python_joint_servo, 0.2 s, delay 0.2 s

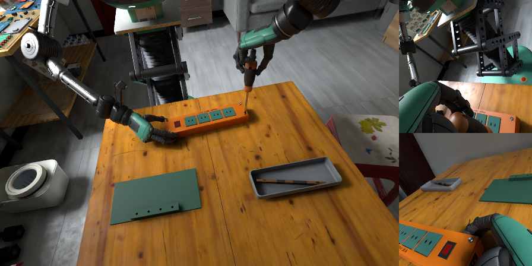R joints 41 36 -67 85 104 -18 4, 475 31 705, -24 80 -55, 96 28 -1, 68, tips 15 7 125, 23 91 125, 6 90 125, -10 43 56, -22 42 51. L joints 106 56 -110 73 135 -95 -122, 481 306 894, 2 -9 -100, 69 72 -5, 23, tips 16 -29 124, 24 -65 125, 6 -68 126, -10 -43 56, -21 -38 54. Torso joints 217. Base. Camera 969 127 1237, -64 1 -77, 13 99 -10
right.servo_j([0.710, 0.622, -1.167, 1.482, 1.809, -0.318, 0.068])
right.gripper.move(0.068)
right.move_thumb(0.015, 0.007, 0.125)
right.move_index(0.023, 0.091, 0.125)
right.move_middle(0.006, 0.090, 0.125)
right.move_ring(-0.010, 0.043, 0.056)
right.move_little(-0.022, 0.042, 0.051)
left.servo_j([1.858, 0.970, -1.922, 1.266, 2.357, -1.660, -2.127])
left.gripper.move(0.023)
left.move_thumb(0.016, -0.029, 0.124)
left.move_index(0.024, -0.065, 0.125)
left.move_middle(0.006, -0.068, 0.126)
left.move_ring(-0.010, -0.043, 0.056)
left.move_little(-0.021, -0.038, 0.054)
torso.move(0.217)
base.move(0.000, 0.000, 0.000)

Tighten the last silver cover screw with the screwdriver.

right.servo_j([0.708, 0.617, -1.163, 1.475, 1.815, -0.325, 0.060])
right.gripper.move(0.053)
right.move_thumb(0.016, 0.036, 0.121)
right.move_index(0.023, 0.076, 0.125)
right.move_middle(0.007, 0.074, 0.123)
right.move_little(-0.021, 0.042, 0.051)
left.servo_j([1.858, 0.729, -1.974, 1.126, 2.141, -1.947, -2.720])
left.gripper.move(0.008)
left.move_thumb(0.017, -0.054, 0.115)
left.move_index(0.022, -0.054, 0.121)
left.move_middle(0.006, -0.052, 0.120)
left.move_ring(-0.011, -0.043, 0.055)
left.move_little(-0.020, -0.038, 0.054)
torso.move(0.218)
